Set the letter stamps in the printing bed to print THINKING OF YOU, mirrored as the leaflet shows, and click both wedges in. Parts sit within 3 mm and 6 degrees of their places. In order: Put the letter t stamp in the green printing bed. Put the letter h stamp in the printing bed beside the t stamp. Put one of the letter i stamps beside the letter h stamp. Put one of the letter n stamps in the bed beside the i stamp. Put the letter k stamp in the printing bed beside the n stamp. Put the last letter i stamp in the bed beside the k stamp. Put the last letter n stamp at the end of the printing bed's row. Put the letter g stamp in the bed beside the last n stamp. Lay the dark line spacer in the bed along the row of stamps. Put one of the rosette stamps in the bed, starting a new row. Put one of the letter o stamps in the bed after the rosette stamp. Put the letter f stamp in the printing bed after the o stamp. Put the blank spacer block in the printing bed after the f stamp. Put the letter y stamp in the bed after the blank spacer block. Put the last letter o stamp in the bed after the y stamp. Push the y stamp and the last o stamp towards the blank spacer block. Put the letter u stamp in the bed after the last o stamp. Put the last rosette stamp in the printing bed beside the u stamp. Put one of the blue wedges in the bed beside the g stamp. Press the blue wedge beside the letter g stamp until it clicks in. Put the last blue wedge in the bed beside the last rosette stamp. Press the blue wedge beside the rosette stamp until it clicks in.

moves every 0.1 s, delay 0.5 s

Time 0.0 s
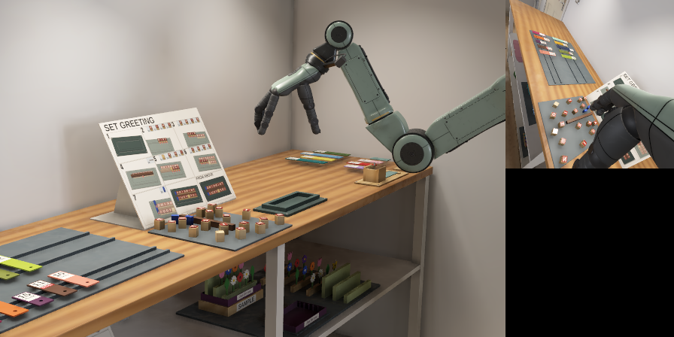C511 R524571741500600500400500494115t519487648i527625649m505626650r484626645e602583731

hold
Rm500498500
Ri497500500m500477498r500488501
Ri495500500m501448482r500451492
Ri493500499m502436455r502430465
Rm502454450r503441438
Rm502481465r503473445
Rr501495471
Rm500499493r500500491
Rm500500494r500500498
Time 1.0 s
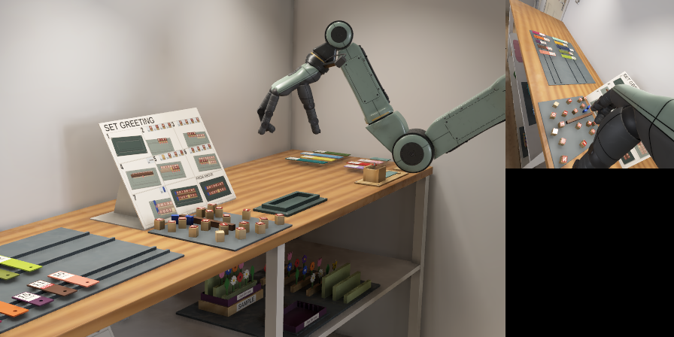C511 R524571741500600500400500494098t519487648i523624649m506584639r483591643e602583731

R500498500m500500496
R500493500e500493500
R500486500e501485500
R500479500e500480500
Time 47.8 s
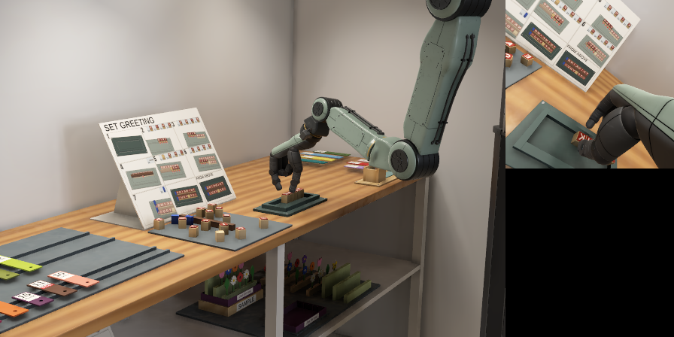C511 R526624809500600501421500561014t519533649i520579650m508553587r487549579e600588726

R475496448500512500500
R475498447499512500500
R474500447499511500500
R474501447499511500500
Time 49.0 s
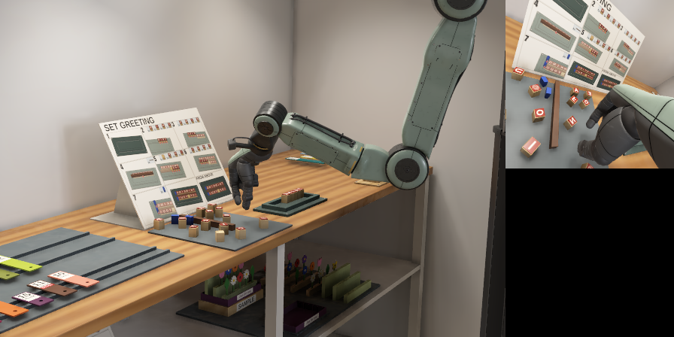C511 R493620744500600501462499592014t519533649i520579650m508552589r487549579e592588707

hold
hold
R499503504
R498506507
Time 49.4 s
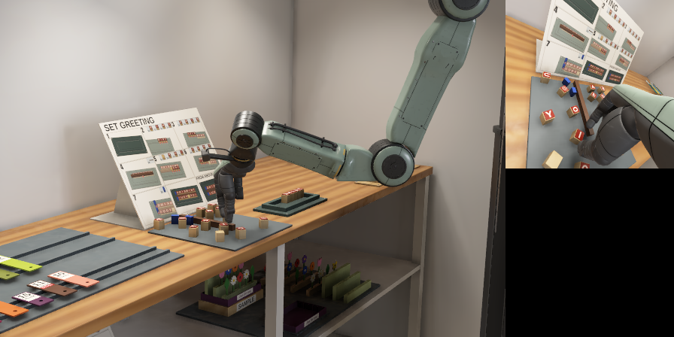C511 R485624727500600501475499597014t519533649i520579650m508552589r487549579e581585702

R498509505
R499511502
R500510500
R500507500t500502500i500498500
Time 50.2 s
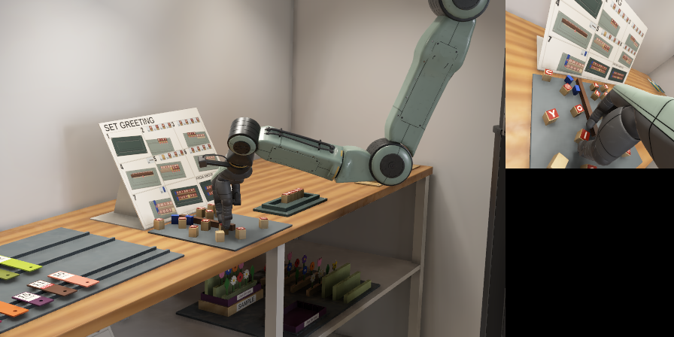C511 R484628728500600500475500597014t519533649i520579650m508552589r487549579e580585702

Rt501506498i501493498m500500497r500500497
R500499500m500500496r500500496
R500494500t500507498
R500487500m500500496r500500497
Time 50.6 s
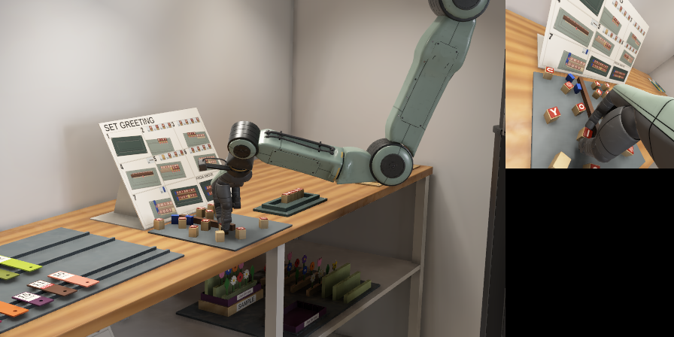C511 R484630728500600500475500597007t519538649i521575650m508552589r487549579e580585702

R500481500m500500496r500500497
R501478501500499500500t501506499m500500496r500500497
R505483510500497500500m500500496r500501497
R511491521500495500500
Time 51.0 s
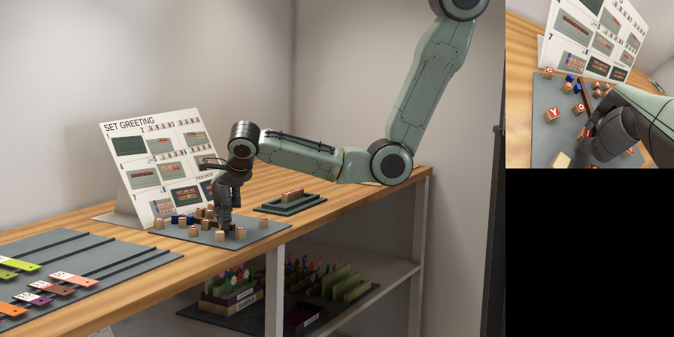C511 R484629728500600500475500597005t520539648i521573650m508552586r487549576e580585702

R517493533500492500500m500501497r500501498
R522492544500489500500
R525493549500488500500r500501498
R526495550500488500500
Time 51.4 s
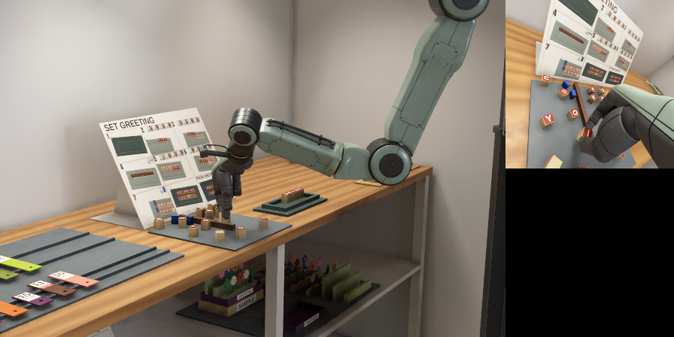C511 R484621729499600500474500596005t519539648i521573650m508552581r487549573e580585702

R526496551501487500500
R525497551501487500500
R525500551500488500500
R525502550500488500500
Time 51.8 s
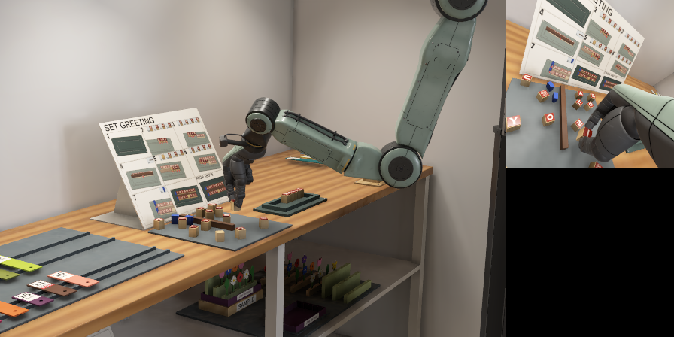C511 R492617745500600500461500592006t520539649i521574650m508553578r487550570e588587706

R526504550501487500500
R526506550501487500500
R525507549501488501500
R523508546501489500500
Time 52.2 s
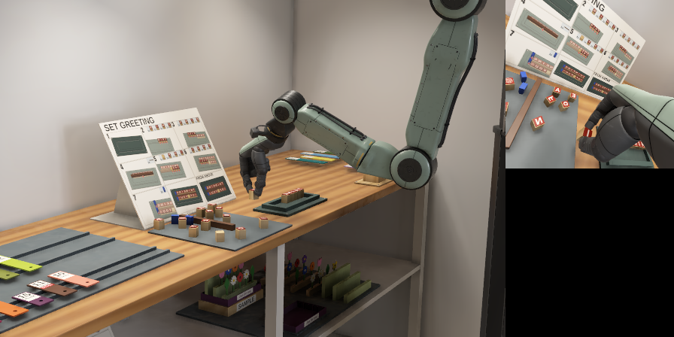C511 R504616768500600499443501582006t520539649i521574650m508553578r487551569e597589711

R519507537501491500500
R513506526501494500500
R507503513
hold
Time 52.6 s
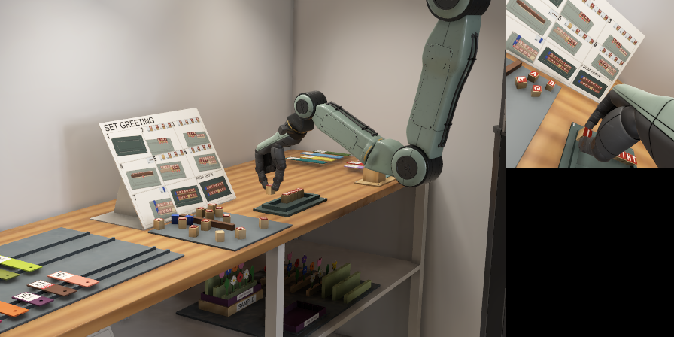C511 R516618790500600499428501569006t520539649i521574650m508553578r487551569e600589716

R500500499
hold
hold
R499502500500501500500
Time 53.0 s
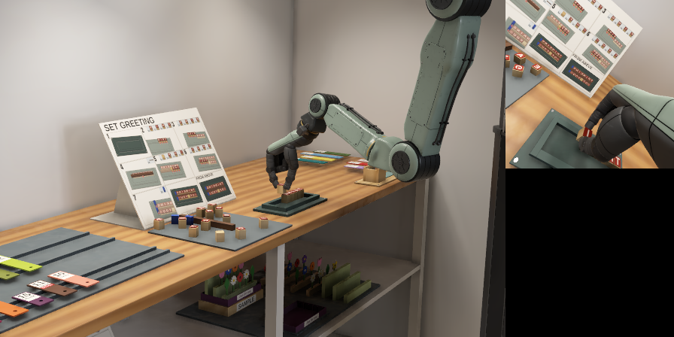C511 R524621804500600500420500560006t520539649i521574650m508553578r487551569e600588723

R499504499500502500500
R500509499
R500514500
R500514500
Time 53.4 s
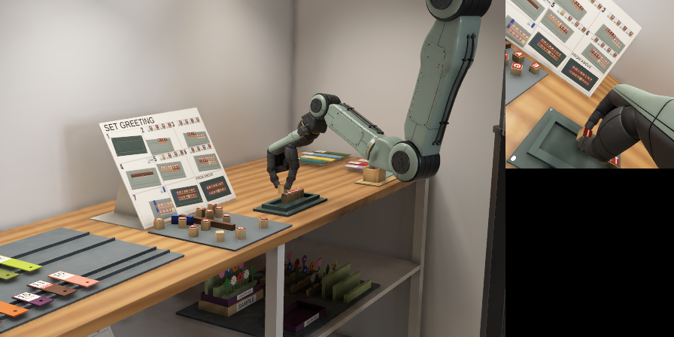C511 R524621804500600500420500560006t520539649i521574650m508553578r487551569e600588724

R500511501
R500506502
R500502503t501505499i500496499
R500501502t500502500i500498500
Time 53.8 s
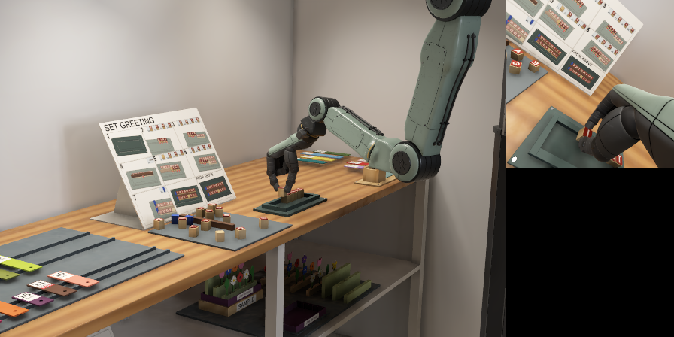C511 R524624804500600500421500561006t520539649i521574650m508553578r487551569e601588723

R500501501t500499500i500501500
hold
Rt500499500i500501500
Ri500501500
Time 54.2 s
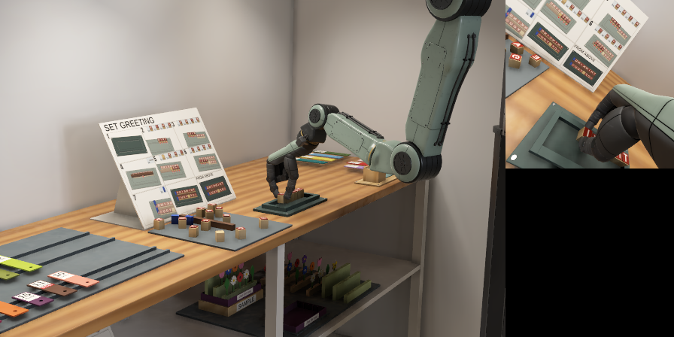C511 R524628805500600500421500561006t520539649i521574650m508553578r487551569e601588722

Rt500497500i500503500
hold
Rm500500502r500499502
Ri499501500m500499506r500498506
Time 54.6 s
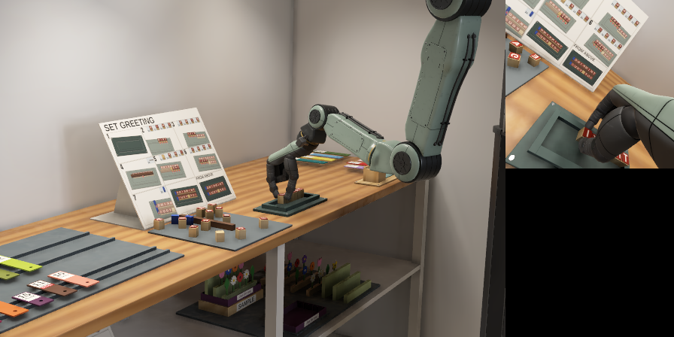C511 R524629805500600500421500561008t519537649i521575650m508553578r487551569e601588723

Rm500500505r500499507
Rm500500505r500499507
R500497500m499501504
R500493500r500500503
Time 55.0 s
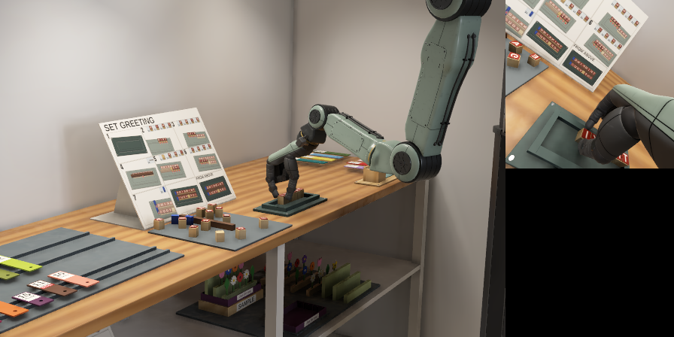C511 R524629805500600500421500561012t519534649i521577650m508553578r487551569e601588723

R500488500m500500503
R499487498500499500500t500499500i500501500r500500501
R493488489500496500500m500500502
R486491478500492500500t500499500i500501500m500500502
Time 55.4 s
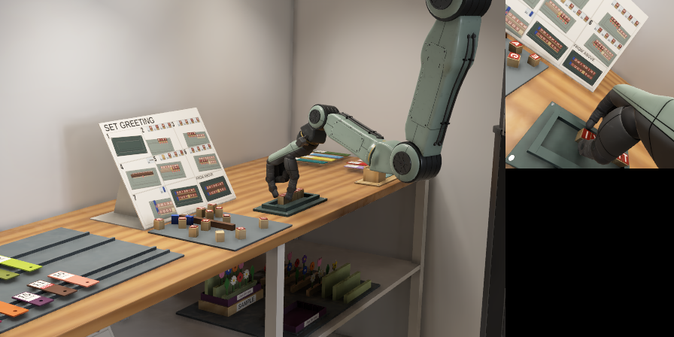C511 R524629805500600500421500561012t519534649i520578650m508553584r487549577e601588723

R478491466500488500500
R471490456499485500500
R468492451499482500500
R466496449499481500500
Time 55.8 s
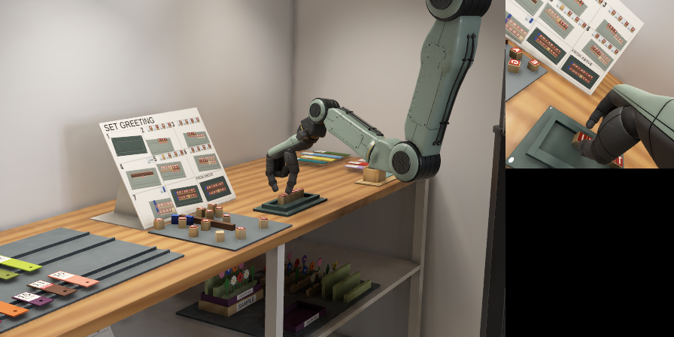C511 R523623804500600501420499560013t519534649i520579650m508553588r487549579e601588723

R465500448499481500500
R466503448499481500500
R467507449499482500500
R469509452499483501500
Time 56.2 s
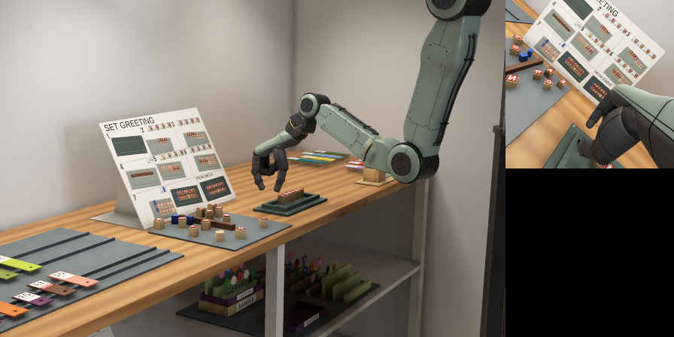C511 R512619788500600501410500543014t519533649i521580650m508553589r487549580e599588721

R476509462499486501500
R483508474499490501500
R491505487
hold
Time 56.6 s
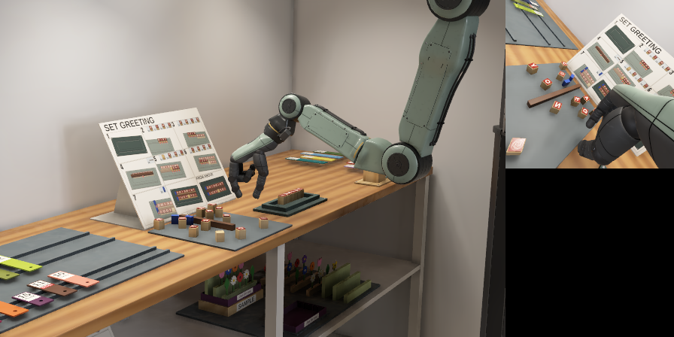C511 R497620766501600501401501516014t519533649i521580650m508553589r487549580e595588718

hold
R500499500
hold
hold
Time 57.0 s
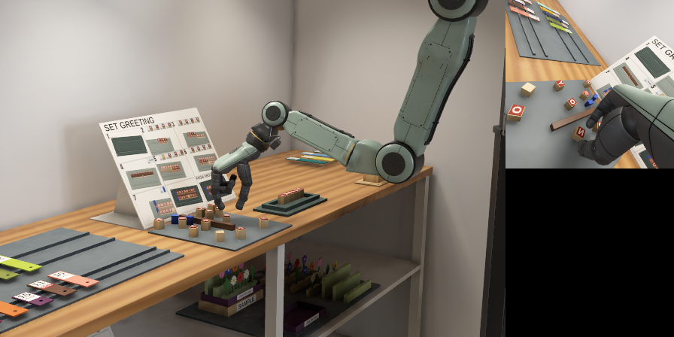C511 R487624751500600500400500497014t519533649i521580650m508553589r487549580e590587717

R497504499
R494508499
R495510499500501500500
R498511500
R500510500
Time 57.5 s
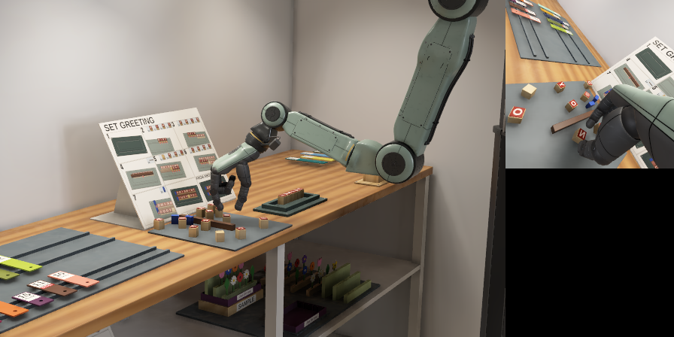C511 R487623751500600500400500497014t519533649i521580650m508553589r487549580e590587717

R501507500t500503500i500498500
Rt500506500i500495500
R500501500i500495500
Rt500502500
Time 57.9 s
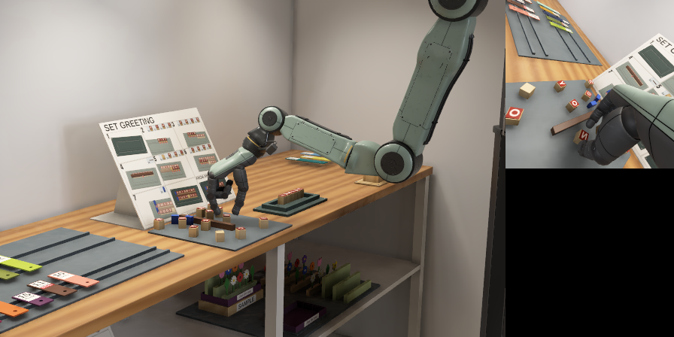C511 R485627750500600500400500498014t519533649i521580650m508553589r487549580e589587717

Rt501504499i501495499m500500499r500500499
Rt501507498i501494498m500500496r500500496
R500499500
R500494500i501494498m500500496r500500496
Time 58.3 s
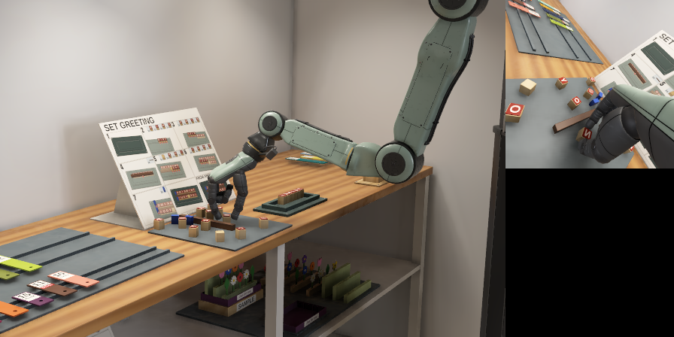C511 R485630751500600500400500498009t519537649i521576650m508553589r487549580e590587717

R500487500m500500496r500500497
R500481500m500500496r500500497
R501478501m500500496r500501497
R506482509500503500500
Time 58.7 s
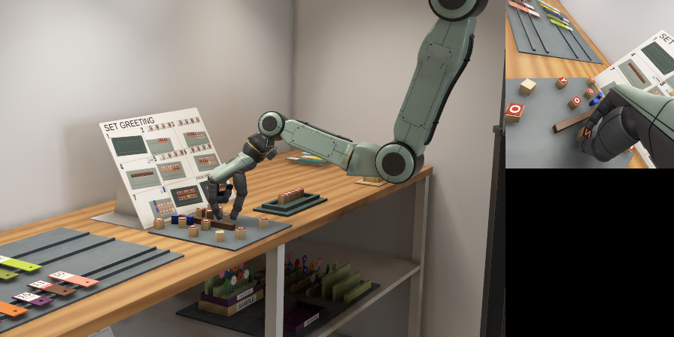C511 R485630751500600500400500498005t520539649i521574650m508553587r487549577e590587717

R513489520500507500500m500500497r500501497
R522492531500512499500
R528491540500515499500
R532493545500517500500
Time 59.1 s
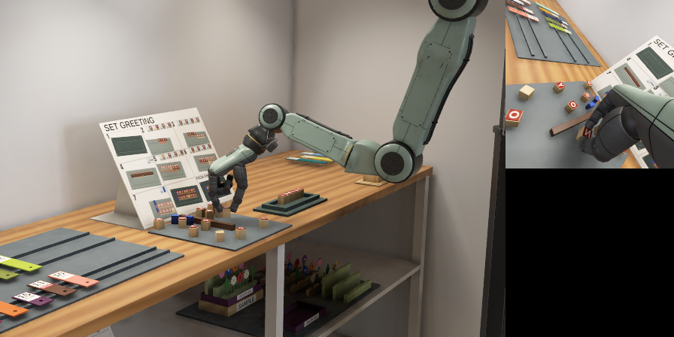C511 R485623750500600500400500498005t520539648i521574650m508553582r487549573e589587717

R533496547500518500500
R533500547500518499500
R533503547501518499500
R532507546501517499500
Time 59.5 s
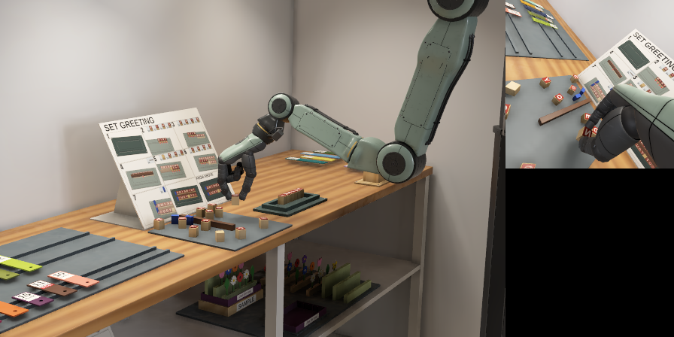C511 R492618761500600500401500512005t520539648i521574650m508553579r487550570e591587718

R530510543501516499500
R524511534501513499500
R517509524501509500500
R509505513501505500500
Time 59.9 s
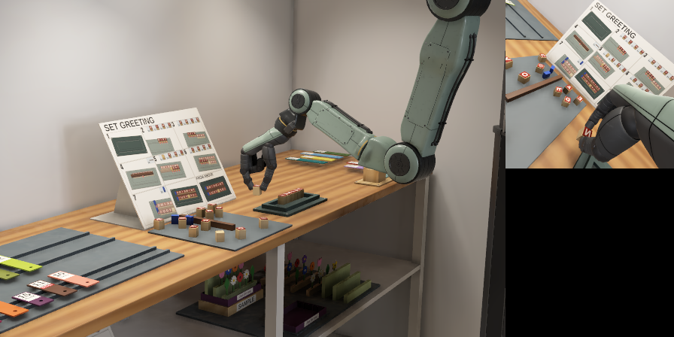C511 R507617781499600499408500538005t520539648i521574650m508553578r487550570e597588720

hold
hold
R500500499
hold
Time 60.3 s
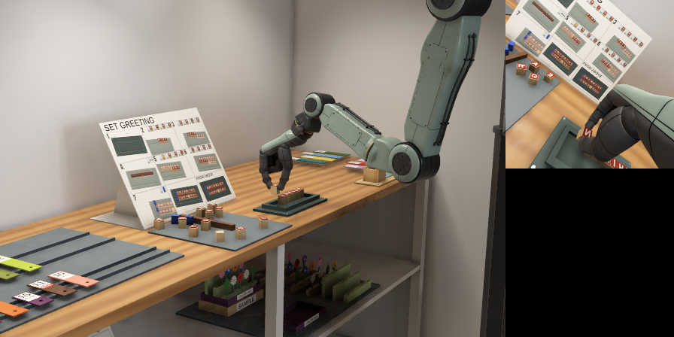C511 R520620798500600499418500557005t520539648i521574650m508553578r487550570e600588722

R501501501500501499500
R501504501
R500509500
R500513500
